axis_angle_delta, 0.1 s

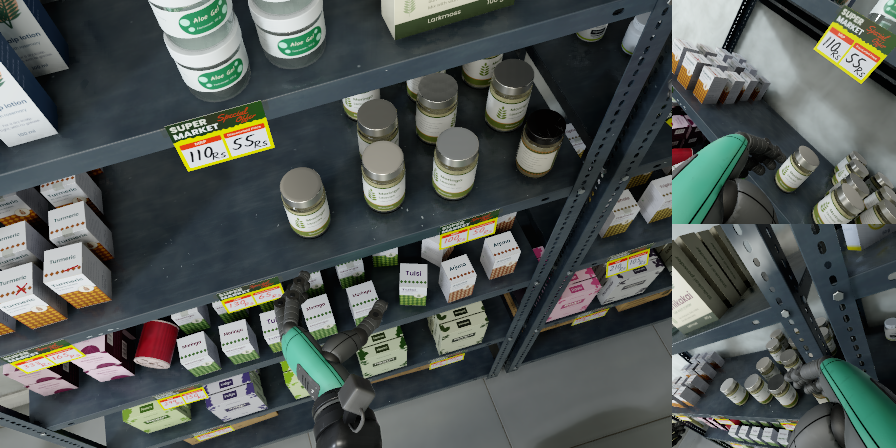R 413 -190 309, 8 89 -45, 98 -14 -11, 96, tips 15 -12 123, 21 106 124, 4 106 125, -13 107 122, -28 104 102. L 465 235 169, 65 -68 -34, -72 -69 2, 86, tips 15 3 124, 21 -97 126, 4 -97 125, -12 -98 122, -28 -98 106. Camera 183 292 840, 48 -12 -87, -40 -91 -10

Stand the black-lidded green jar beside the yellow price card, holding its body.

right position: 0.0 0.0 0.0
left position: 1.2 -3.4 -1.8; gripper: 8.6; thumb: 0.0 0.1 0.0; index: 0.0 0.0 0.0; middle: 0.0 0.0 0.0; ring: 0.0 0.0 0.0
